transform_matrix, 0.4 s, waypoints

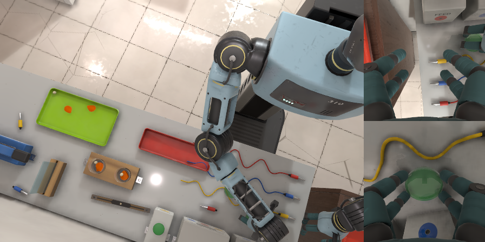R 472 40 14, 0 0 -100, 26 97 0, 44, tips 19 -31 131, 19 30 131, -19 30 130, -19 -31 131. L 439 200 146, 37 -4 -93, -9 -100 0, 53, tips 18 35 131, 19 -34 131, -19 -34 131, -19 35 131. Base. Camera 424 -268 1136, -19 -5 -98, -32 95 1
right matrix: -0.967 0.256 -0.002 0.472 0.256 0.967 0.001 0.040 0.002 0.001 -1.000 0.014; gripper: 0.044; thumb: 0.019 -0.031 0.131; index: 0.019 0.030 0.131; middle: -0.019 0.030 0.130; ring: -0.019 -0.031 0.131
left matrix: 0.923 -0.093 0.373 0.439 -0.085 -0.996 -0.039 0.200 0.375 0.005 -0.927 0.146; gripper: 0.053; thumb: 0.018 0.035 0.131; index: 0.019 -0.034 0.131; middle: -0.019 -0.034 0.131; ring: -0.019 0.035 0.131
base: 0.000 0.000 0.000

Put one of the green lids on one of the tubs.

right matrix: -0.967 0.256 0.000 0.472 0.256 0.967 0.005 0.040 0.002 0.005 -1.000 0.027; gripper: 0.029; thumb: 0.019 -0.026 0.130; index: 0.019 0.023 0.130; middle: -0.019 0.023 0.129; ring: -0.019 -0.023 0.129
left matrix: 0.923 -0.093 0.372 0.439 -0.084 -0.996 -0.039 0.200 0.374 0.005 -0.927 0.146; index: 0.019 -0.035 0.131
